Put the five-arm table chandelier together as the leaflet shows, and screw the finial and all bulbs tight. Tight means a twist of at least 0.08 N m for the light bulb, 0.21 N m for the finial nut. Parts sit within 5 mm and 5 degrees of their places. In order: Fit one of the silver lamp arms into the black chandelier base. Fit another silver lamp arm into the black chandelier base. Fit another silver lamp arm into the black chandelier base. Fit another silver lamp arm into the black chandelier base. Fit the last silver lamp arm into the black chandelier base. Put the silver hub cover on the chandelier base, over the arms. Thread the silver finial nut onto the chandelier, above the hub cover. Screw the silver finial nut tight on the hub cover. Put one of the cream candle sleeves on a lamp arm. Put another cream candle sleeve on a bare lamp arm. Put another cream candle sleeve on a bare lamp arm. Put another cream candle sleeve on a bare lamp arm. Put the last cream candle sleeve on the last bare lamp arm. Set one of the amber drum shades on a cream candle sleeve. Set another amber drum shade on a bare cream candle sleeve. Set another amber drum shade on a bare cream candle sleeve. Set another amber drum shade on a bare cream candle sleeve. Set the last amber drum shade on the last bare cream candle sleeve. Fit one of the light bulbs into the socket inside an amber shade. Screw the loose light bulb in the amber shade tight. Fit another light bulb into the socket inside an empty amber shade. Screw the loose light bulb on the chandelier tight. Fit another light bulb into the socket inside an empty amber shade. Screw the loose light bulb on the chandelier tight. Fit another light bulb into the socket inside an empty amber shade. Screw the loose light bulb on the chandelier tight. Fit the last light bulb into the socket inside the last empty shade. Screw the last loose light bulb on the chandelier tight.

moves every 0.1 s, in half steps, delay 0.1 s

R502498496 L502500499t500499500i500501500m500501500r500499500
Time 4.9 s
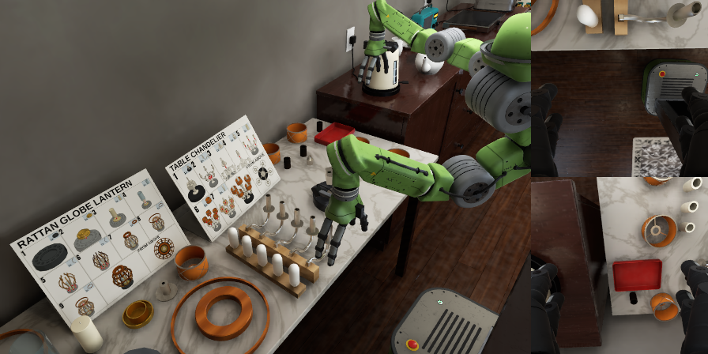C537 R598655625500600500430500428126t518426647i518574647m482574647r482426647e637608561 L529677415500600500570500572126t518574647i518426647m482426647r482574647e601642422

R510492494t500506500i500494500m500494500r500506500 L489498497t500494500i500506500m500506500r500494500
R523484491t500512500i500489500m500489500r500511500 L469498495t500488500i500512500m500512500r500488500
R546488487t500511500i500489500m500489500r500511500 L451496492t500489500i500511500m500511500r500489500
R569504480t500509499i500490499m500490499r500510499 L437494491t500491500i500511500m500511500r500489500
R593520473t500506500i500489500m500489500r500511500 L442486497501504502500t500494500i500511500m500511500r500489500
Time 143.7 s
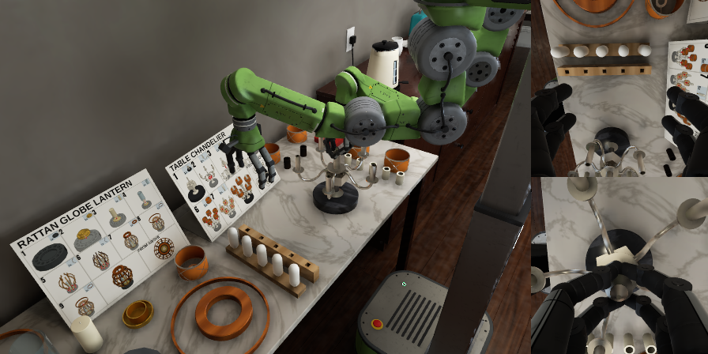C537 R544683523484597483425499567000t520498644i518506644m482508647r482499643e625651524 L473653459500600500428500570100t518558647i518442647m482442647r482558647e547614451

R504498502497522503500
R504498502497520503500
R504496502497514503500
R504496502497508503500
hold
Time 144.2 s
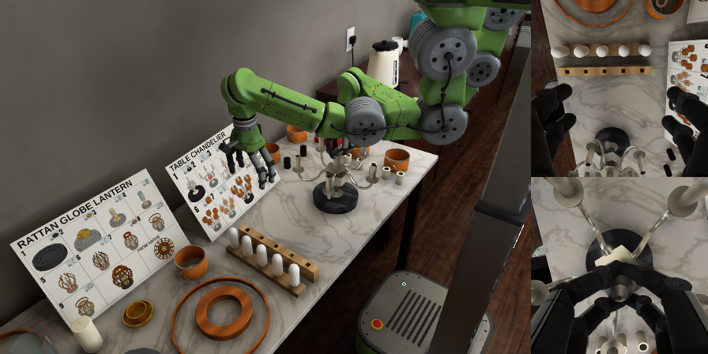C537 R544684523482597486435499576000t521498644i518506644m482509648r482500643e627651524 L473653459500600500428500570100t518558647i518442647m482442647r482558647e547614451

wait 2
Rt498510495i500486493m500475487r500513494
Rt498501499i500495497m500487493r500502499
Rt498489502i500507501m500502498r500488503
Rt498485502i500512502m500508499r500482504
Rt497486501i500511501m500508499r500480504
Rt498490501i500508501r500482504
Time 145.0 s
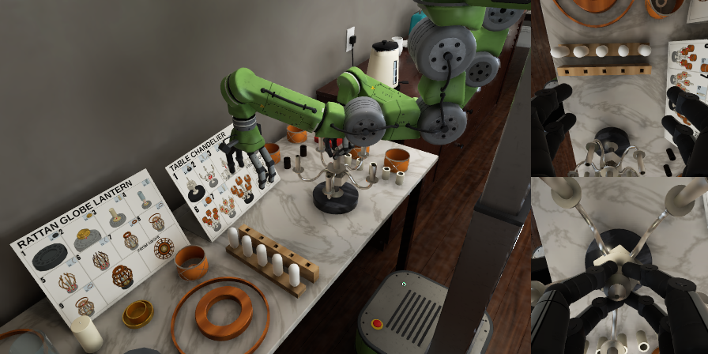C537 R544683524482597486436500577008t520488646i518513646m482512647r482495644e627651524 L473653460500600500428500570100t518558647i518442647m482442647r482558647e547614451

Rt499497500i500502500r500494501e493506501
Rt500501500r500501500
Ri500499500
hold
hold
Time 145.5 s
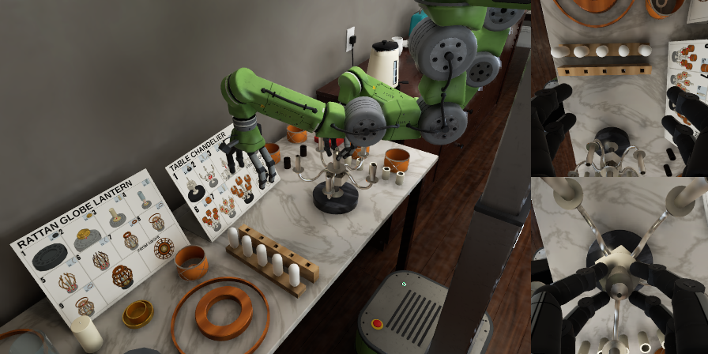C537 R544683523481597485437500577021t518481646i518519646m482518646r482481647e627651524 L473653459500600500428500570100t518558647i518442647m482442647r482558647e547614451

hold
R503484500506494495500i500501500m500501500r500499500
R502470499514488488500
R500464497515486487500
R499466496514486485500
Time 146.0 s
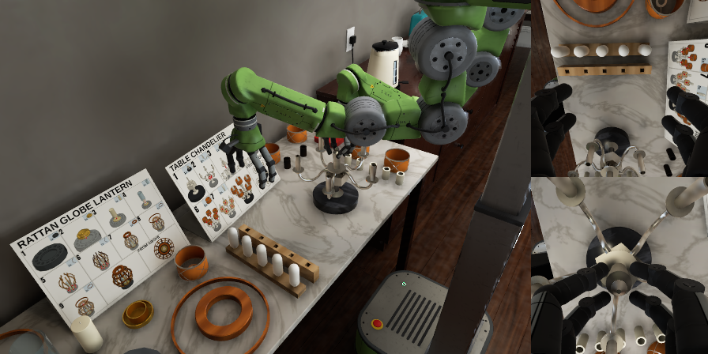C537 R545680524485598489433499575021t518481646i518519646m482519647r482481647e624650523 L473652459500600500428500570100t518558647i518442647m482442647r482558647e547614451

R499466498514486485500
R500462500512488487500
R504456502509490489500
R515462514506492495500
R530484537
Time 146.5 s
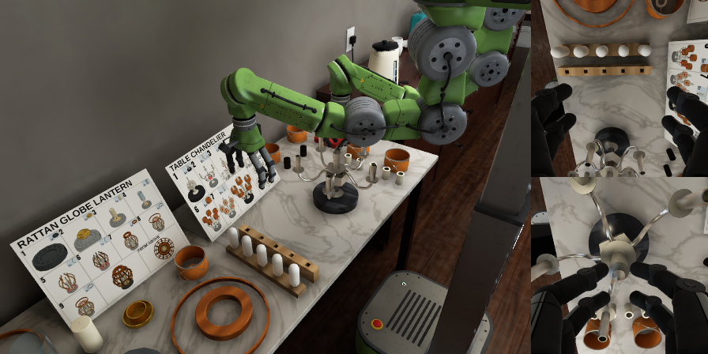C537 R544671524499600499425500566022t518481646i518519646m482519647r482481647e617637522 L473653459500600500428500570100t518558647i518442647m482442647r482558647e547614451

R545504564500500500500
R558516585
R568520595
R573522601502500499500
R574526603
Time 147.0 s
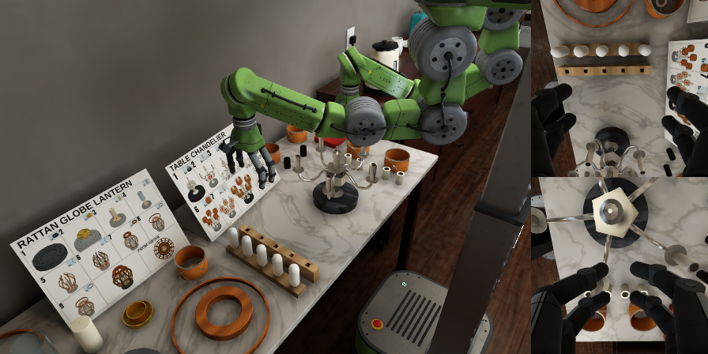C537 R557672541499600499424500565022t518481646i518519646m482519647r482481647e628637526 L473653460500600500428500570100t518558647i518442647m482442647r482558647e547614451

R574532603
R568544592
R556564576
R540588555
R521608530
